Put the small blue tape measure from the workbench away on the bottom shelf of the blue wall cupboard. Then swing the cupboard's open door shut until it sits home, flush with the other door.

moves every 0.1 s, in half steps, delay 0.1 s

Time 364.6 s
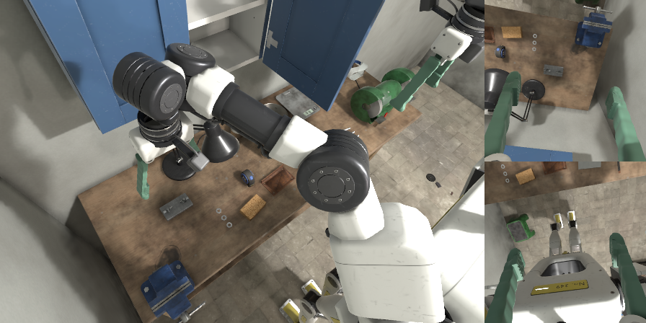C558 R612613370500600500580500560124e686574377 L476639326500600500420500440124e546594306

hold
L486500485499504502500
L462498459495510504500
L439494433490514508500
L420488415488516511500
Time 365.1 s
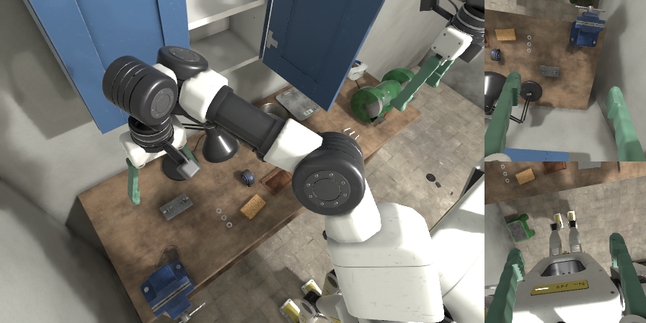C558 R612613370500600500580500560124e686574377 L471639320498600497417497444124e544595305

L411480407484512516500e456508469
L414472404479508520500e462510471
L418464404472502522500e466516482
L421458404467496526500e468522490
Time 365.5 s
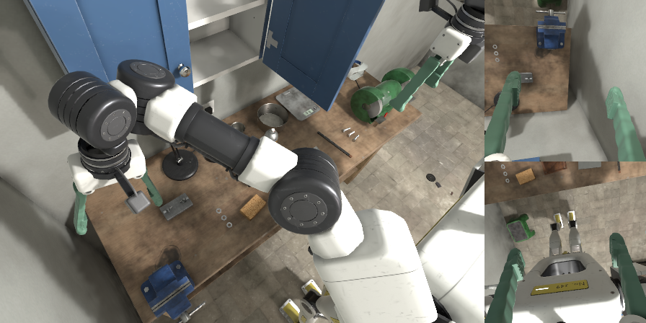C558 R612613370500600500580500560124e686574377 L453634300486598485414480453124e534597299

L424460399457488526500e469536503
L429456392447482527500
L443462392435474523500
L464470397426468519500
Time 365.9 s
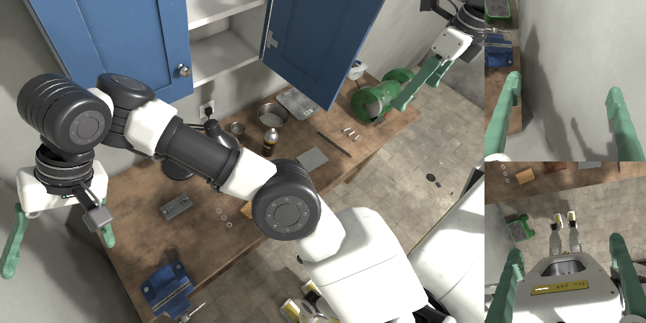C558 R612613370500600500580500560124e686574377 L437625278473584452425451456124e527604298

L490474413417464515500e479594558
L516472431413460510500e496604573
L538468456414458508500e504616576
L554464479418460509500e503630566
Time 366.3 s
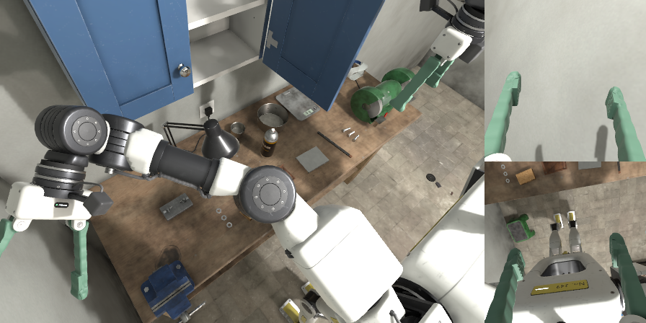C558 R612613370500600500580500560124e686574377 L436620260487538409440423476124e522622309

L564460496423462510495e500636549
L571464513427462510500e496646531
L577464529430464513490e492650509
L580470546432466514500e486652485
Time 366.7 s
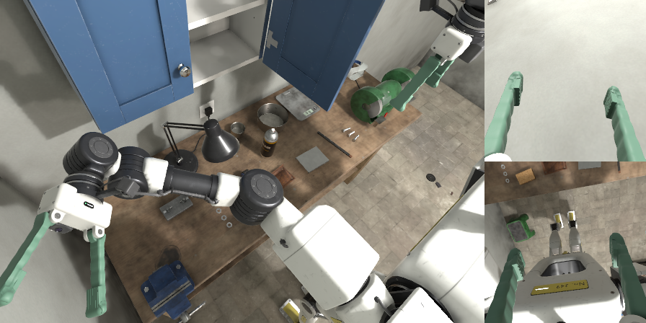C558 R612613370500600500580500560124e686574377 L450612260514484402449414507116e522651320

L584476558435466516500
L589486569435466516494
L591494575436466519500
L593504579435466520494
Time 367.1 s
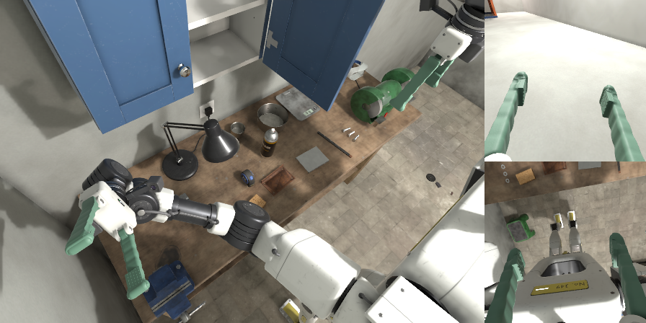C558 R612613370500600500580500560124e686574377 L468607272539446425454419535107e520682314

L596516579436462522500
L595526578437458524494
L586532569441458525500
L575534560448460525500
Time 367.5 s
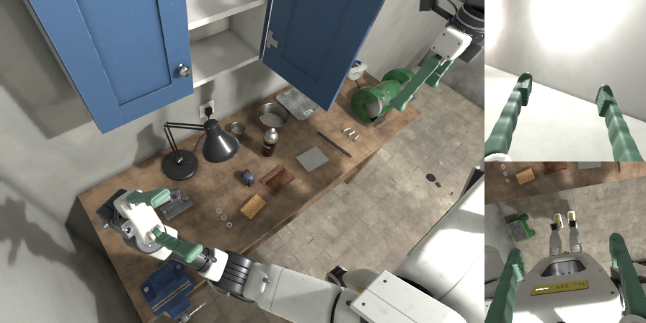C558 R612613370500600500580500560124e686574377 L489610289563429469454433558095e514707288

L571536556453460526495
L562538555457462526500
L555540550463464528500
L551542550466466528500
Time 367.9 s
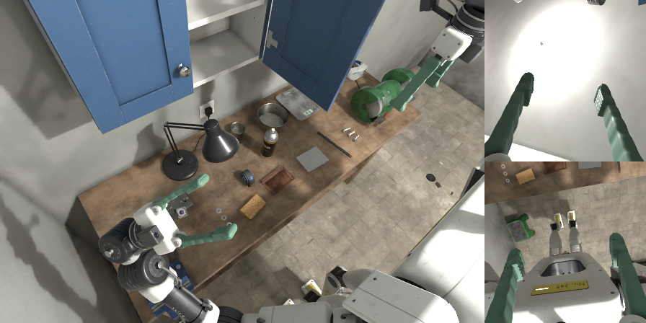C558 R612613370500600500580500560124e686574377 L503618301578439510448444564090e508711253

L548546550467466530494
L545554551467466533500
L545558551470466536500e498394384
L543570557471466538494e504390403
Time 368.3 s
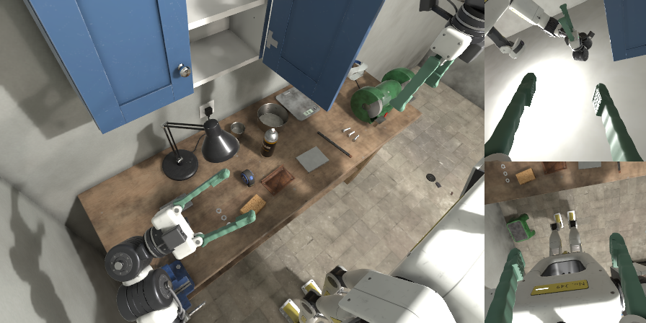C558 R612613370500600500580500560124e686574377 L513629312583463541444447564084e505696223

L540588565470464547500e505380419
L535608566469462552500e510380429
L525618562474464552500e514390444
L516620557480468550500e512412465
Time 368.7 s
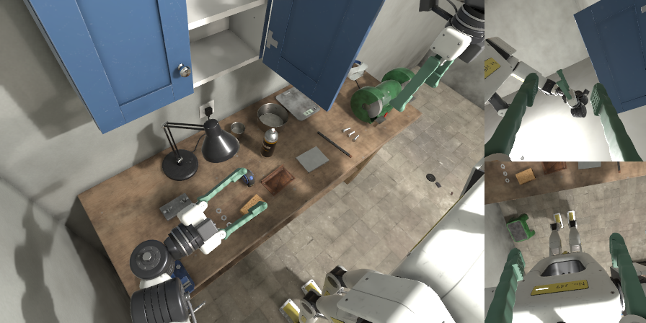C558 R612613370500600500580500560124e686574377 L522649326575500566446442561078e506673206

L507622553485470546500
L502620553489472544500
L502622553491476540500
L503618556495478538500
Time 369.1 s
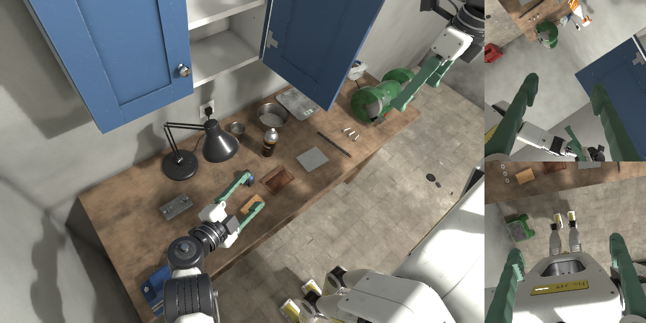C558 R612613370500600500580500560124e686574377 L524675338556527578455431557078e507663202

L506616558499478540500
L513612562500480542500
L519606567502484543500
L526600574503486548500
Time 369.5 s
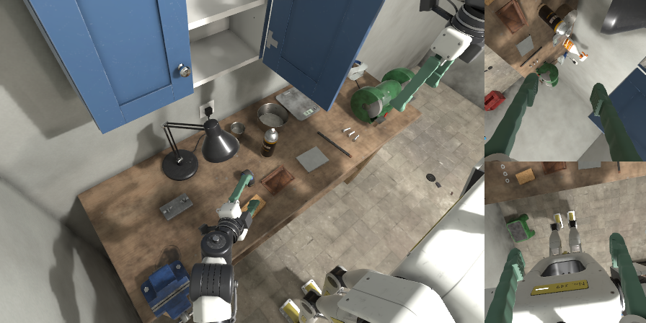C558 R612613370500600500580500560124e686574377 L526700350535540585468420551078e505676208

L531592582503488556500
L532586583501492562500
L531582582498496567500
L526580574493498570500
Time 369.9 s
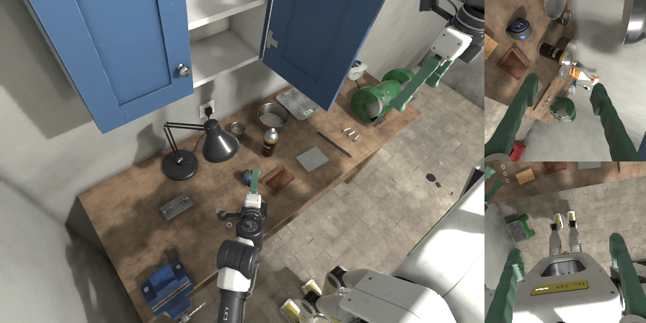C558 R612613370500600500580500560124e686574377 L533721368511548587499412548078e505699226

L517584560484500572500e520568611
L509590547477502572500
L509598536470506572500
L517604529464510573500
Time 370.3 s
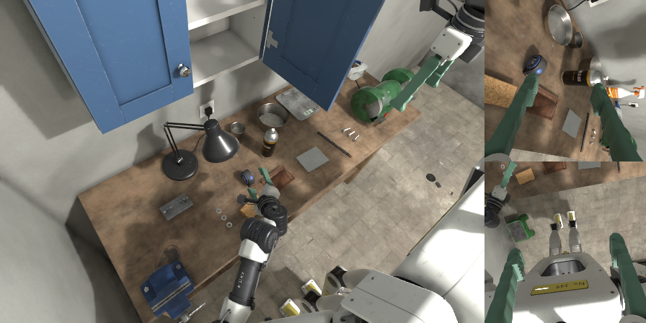C558 R612613370500600500580500560124e686574377 L537740380486557581542430557078e510714249

L525598524463514567500
L531580522467516555500
L535566520473516547500
L531556519479516541500
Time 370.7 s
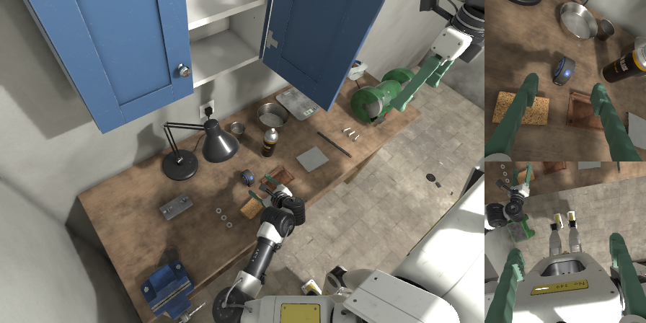C558 R612613370500600500580500560124e686574377 L543760385466565568572471563078e516721267

L516540516486514531500e485448567
L505530513492512526500e487450554
L503526509494512523500
L499516504497508515500
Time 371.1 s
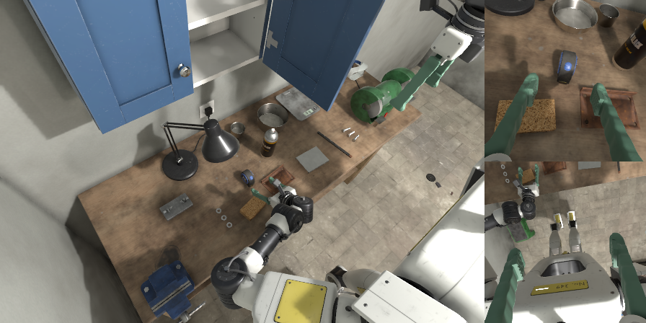C558 R612613370500600500580500560124e686574377 L546768388457561566582496557078e513709283

L501504503
L501504498498500499500
hold
hold
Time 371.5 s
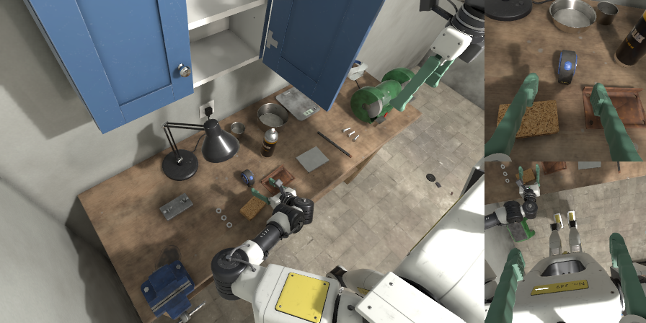C558 R612613370500600500580500560124e686574377 L546769388456560566583500556078e512704288

L490518522500498500500
L478538543500496500500
L470550557500496500500
L465552561500496500500
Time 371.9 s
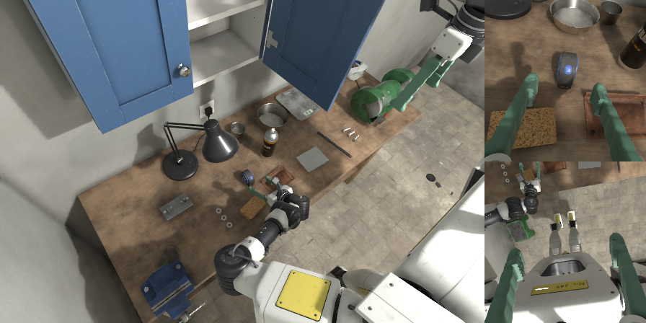C558 R612613370500600500580500560124e686574377 L543774394454560565582500557078e514705291

L465550558
L467546550
L470538543
L473530535500500500460
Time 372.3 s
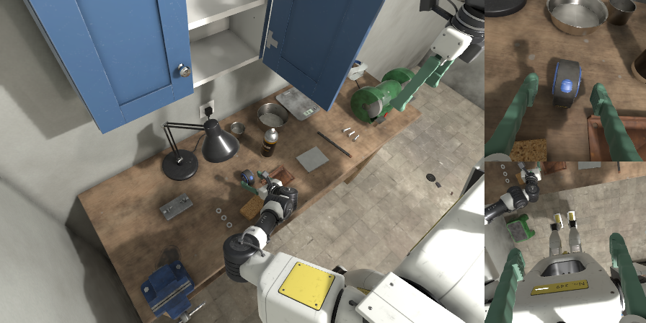C558 R612613370500600500580500560124e686574377 L536785406453560565581500559078e519706299

L482522522500500500460
L494512513501500498460
hold
L499500502500500500460
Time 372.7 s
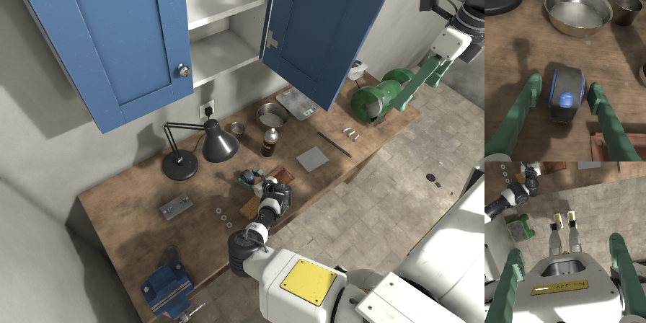C558 R612613370500600500580500560124e686574377 L532789411453560565581500559062e522707302

L498500499500500500460
L500500500500500500460
hold
L500500500
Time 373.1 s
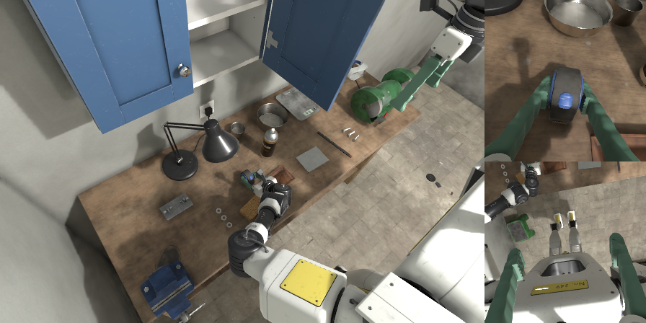C558 R612613370500600500580500560124e686574377 L532789411453560565581500559031e522707302

hold
hold
L506468492
L512432486
L515404489500504500500
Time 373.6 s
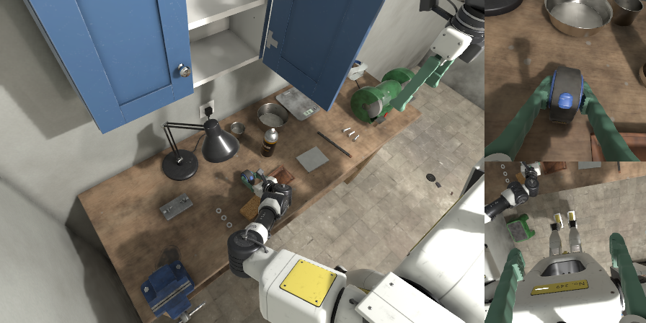C558 R612613370500600500580500560124e686574377 L533787410453560565581500559031e521706302

L519394496500506500500
L522390518502512501500
L523392538502518501500e497496498
L520394548502522501500
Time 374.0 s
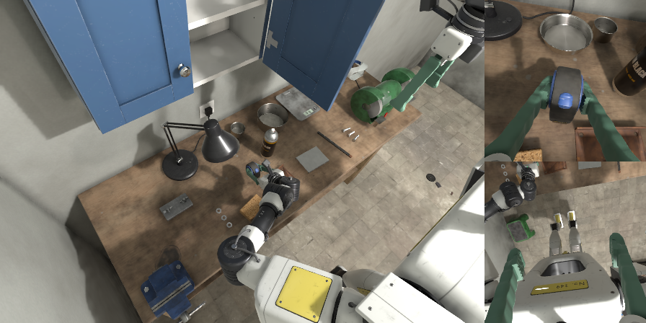C558 R612613370500600500580500560124e686574377 L537766410457560567584500554031e516703297

L514396546502526501500
L508392542503528502500
L500390534502526501500
L495390528503524499500
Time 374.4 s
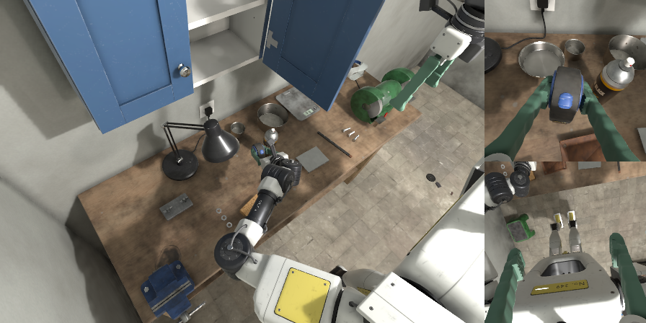C558 R612613370500600500580500560124e686574377 L540743420469559575593500538031e515698298

L488390524503520499500
L483390517502514501500
L478388511502508501500
L471390507503502499500
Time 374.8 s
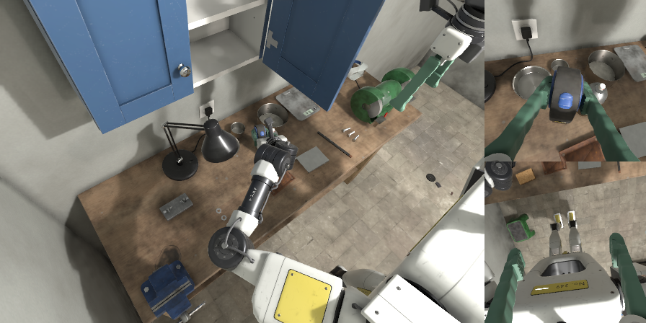C558 R612613370500600500580500560124e686574377 L538719425481557580597500524031e511687300

L467392502504496501500
L463392497503488502500
L459394493502482501500
L455394491502478501500e506416523
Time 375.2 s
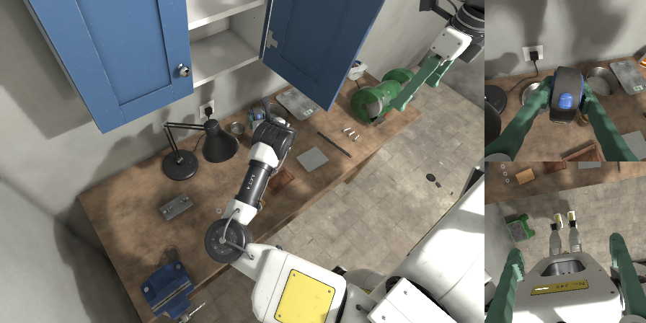C558 R612613370500600500580500560124e686574377 L531696425479555581597500526031e509674303

L454398490502476501500e504394512
L453396487502476501500e505374503
L453394484502478501500e510368492
L453398484501482503500e514374483
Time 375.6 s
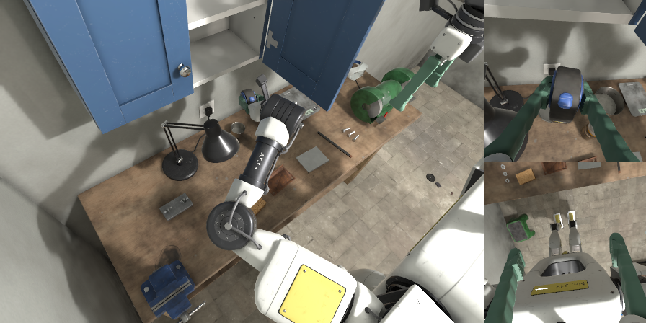C558 R612613370500600500580500560124e686574377 L521673423466553577591499541031e510653305

L454398485503486502500e515384474
L460418487502492501500e513406470
L471436489e511430474
L483462496e507460483
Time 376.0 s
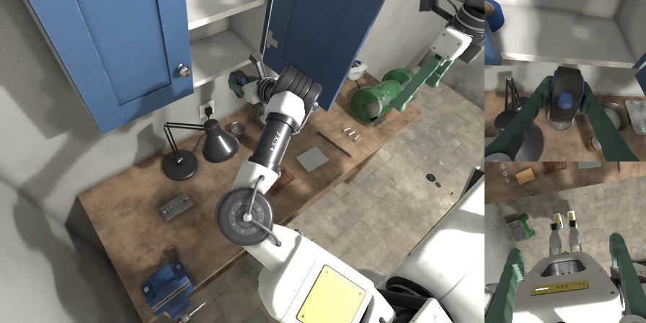C558 R612613370500600500580500560124e686574377 L512653420457552574586500550031e513628300

L494488498
L500498500502500501500
hold
hold
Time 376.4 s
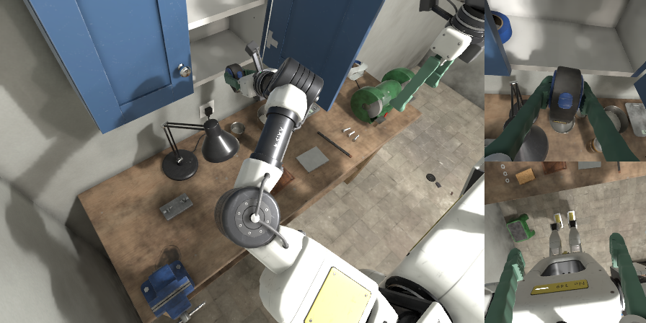C558 R612613370500600500580500560124e686574377 L509648420457552574586500550031e514623298

L491500528500494500500
L479502558500488500500
L472504578498486499500
L471504584500486500500
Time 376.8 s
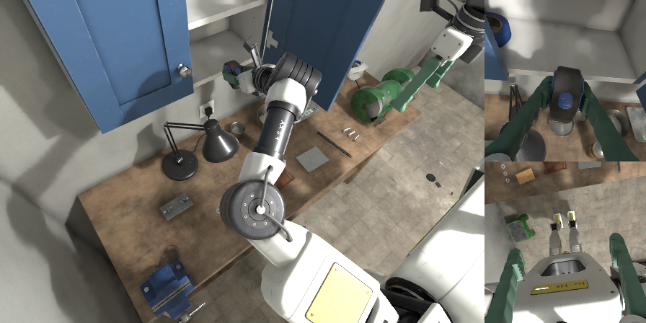C558 R612613369500600500580500560124e686574377 L507649425454552572584500554031e518623304

L472504578499486502500
L475502571501486503500e579496572
L476500559502488501500e576500562
L477502550502492501500e571508556
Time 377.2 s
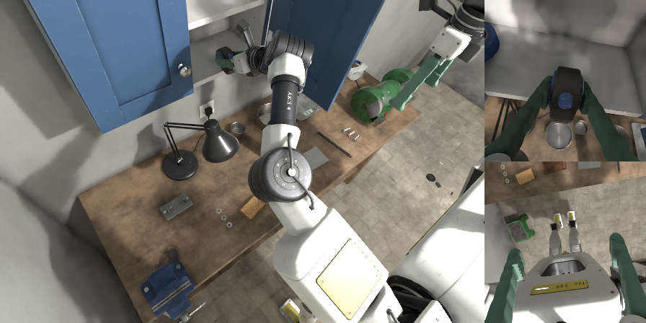C558 R612613370500600500580500560124e686574377 L501650443447554566578500562031e533623320

L479510541502494501500
L478510536
L483514525
L492516512500500500535
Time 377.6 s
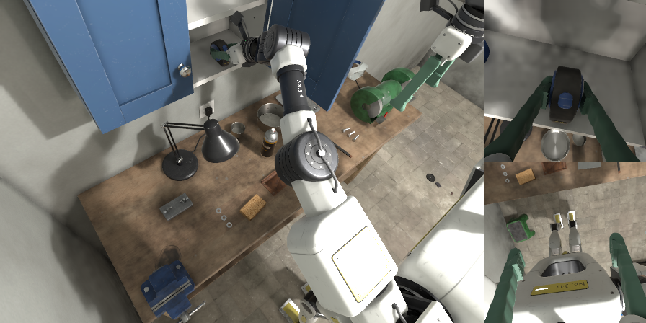C558 R612613370500600500580500560124e686574377 L496652452444553564575500566031e547625331

L499512502
hold
L500502500
hold
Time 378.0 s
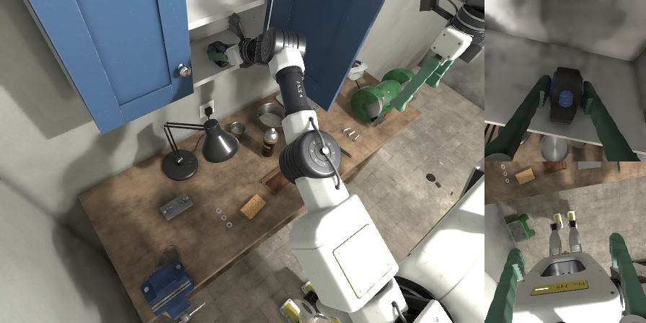C558 R612613370500600500580500560124e686574377 L495654453445553564575500566049e549627332

hold
hold
hold
hold
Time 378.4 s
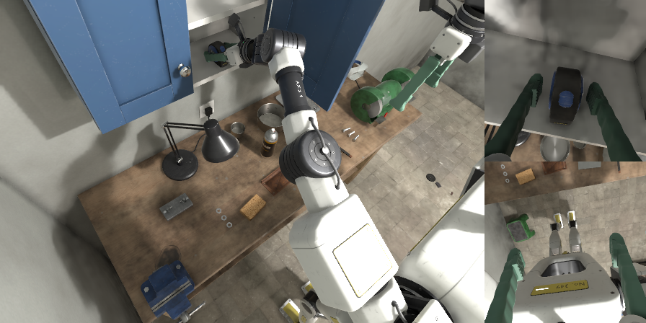C558 R612613370500600500580500560124e686574377 L495654454445553564575500566066e549627333

hold
R504500501486508500500 L513500485
R509502501471514499500 L527498468
R509502504465518498500 L533494460
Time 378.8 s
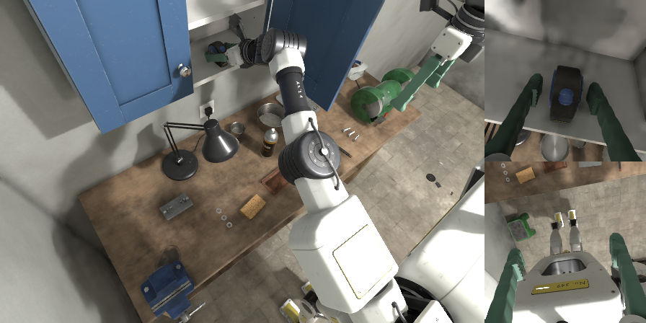C558 R612613370500600496581502558124e686574379 L496654452444553564575500566066e547627331

R509500501455526495500 L544494450
R510500500441534493500 L554494440
R510500500433540488500 L555494428498502499504e449498457
R509498501430544481500 L548500417
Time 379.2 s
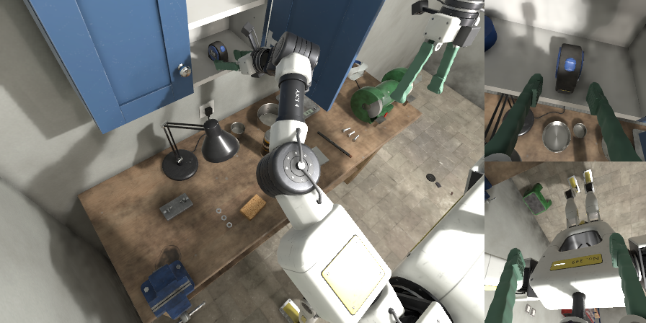C558 R614613370499593463591516538124e692583395 L505653441444552564575500566066e534623321

R506498502430546471486 L532508405498504499511
R505498503433548463500 L512514399498508499500e437490422
R504502505439550455460 L494524396497510498509e438478403
R506508509447552446460 L482530393497510498500e444470391
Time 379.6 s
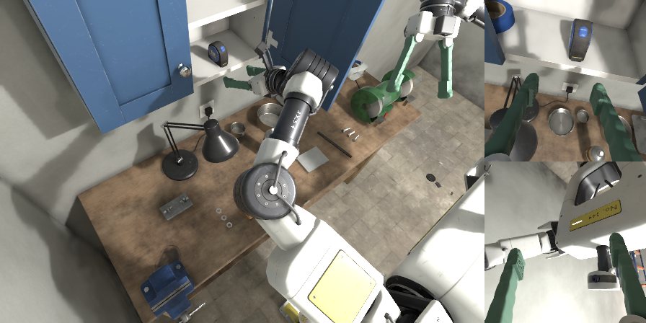C558 R616613370494564423600506498122e700603416 L512654422447552567578500563077e521624308

R506514516455552439460 L476534394497512498510e449468377
R500524524462556435460 L476538394495512497500e453480375
R493530527470560435460 L475536395495512497509e452506376
R482536529474568443460 L475536395495512497500e452528376
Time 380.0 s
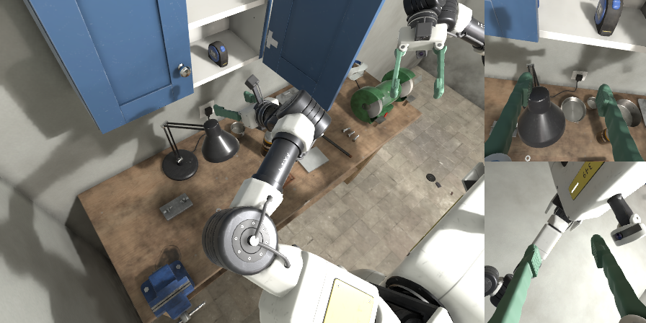C558 R617616374482539410583457465068e712619426 L508661400452553570583500556094e509618283

R473544532479576454460 L474536397497512498509e458542378
R470552540486580471461 L476532401497512498500e467546380
R469558549495582482500 L478532405497512498509
R471564560510580492500 L481530411498512499500
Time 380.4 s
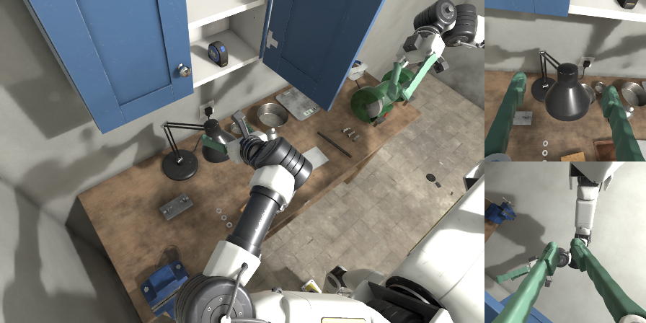C558 R611626381448534422536426443011e733620422 L502668378459555573587500549111e500626257

R471566570527574497500 L479528418498510499500
R470568579541568497500 L479526425498508499505
R466568588556562493500e498454474 L483522437498508499500
R464568594565556487500e456444486 L486516454498506499500
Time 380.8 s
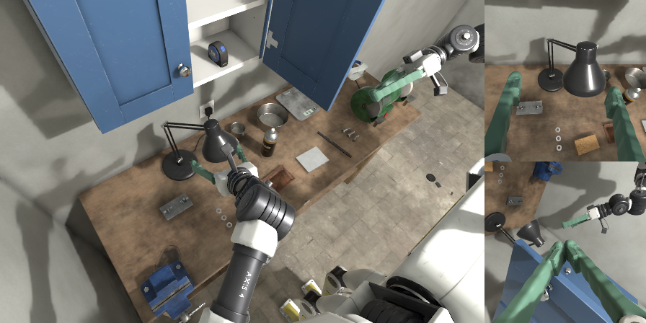C558 R605640396417545466496435424000e747617415 L498674360465555576591500542124e498638233

R458566592568550479500e409434498 L492508480
R457560582566544475500e370434502
R460540558557532474500e362434492
R466520532544520479500e382438477
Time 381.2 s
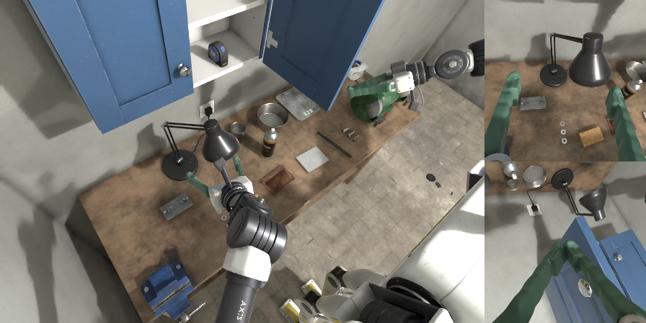C558 R598655415422559521459478412000e731606415 L496676354467556576592500539124e499642226

R480504511525510488500
hold
L506500499
hold
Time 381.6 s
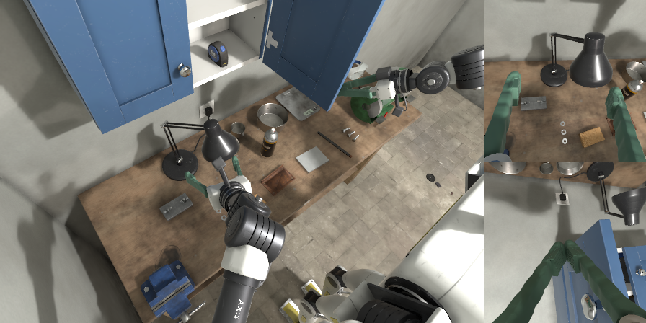C558 R593657419431560540450500413000e716598412 L495676354467556576592500540124e499642226

hold
R496502499 L497502501
R495500497 L496502499
R497500498
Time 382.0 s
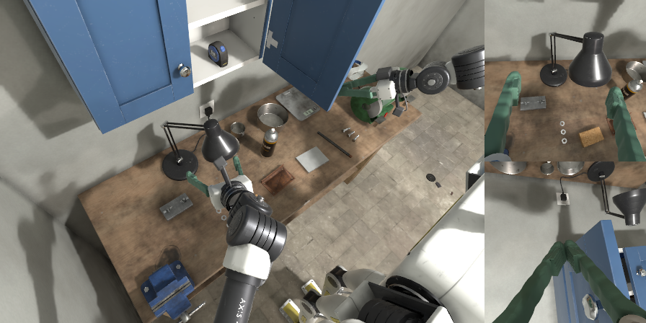C558 R593657419431560540450500414000e715598412 L496676354467556576592500540124e499642226

hold
hold
hold
hold
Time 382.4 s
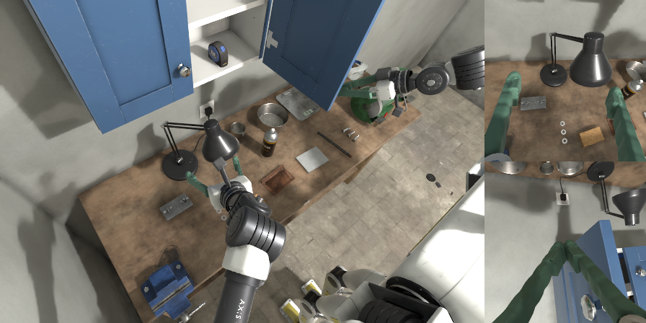C558 R593657419431560540450500414000e715598412 L496676354467556576592500539124e499642226

Re498504503
Re493518514
Re491528523
Re488530524
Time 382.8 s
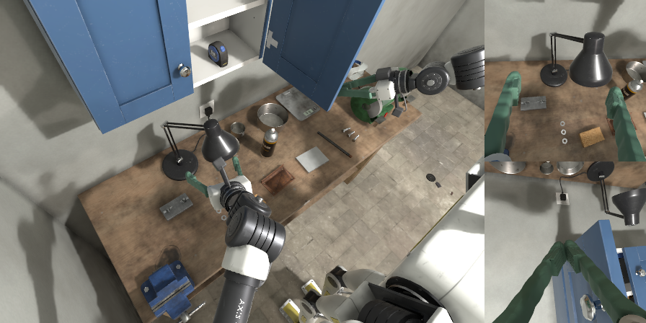C558 R593657419431560540450500413000e714599413 L496676354467556576592500540124e499642226

Re488528521
Re484532523
R488500492e474522516
R470498479e455506505
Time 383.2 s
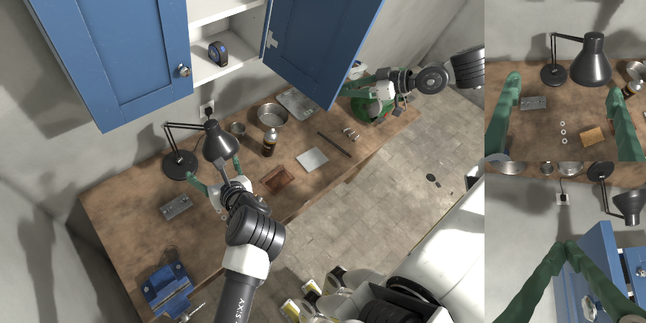C558 R593658419431560540450500413000e713605418 L496677354467556576592500540124e499642226

R459502471
R456498469
R452502464
R446500458
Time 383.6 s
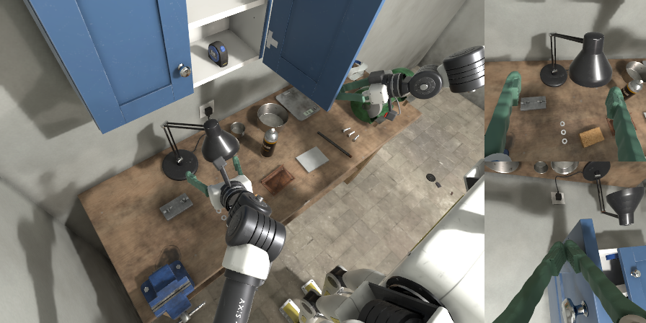C558 R585657414431560540450500414000e702604418 L496676354467556576592500540124e499642226

R433500456
R416500459502496501500e415484468
R402500466502494501500
R398500475501494503500
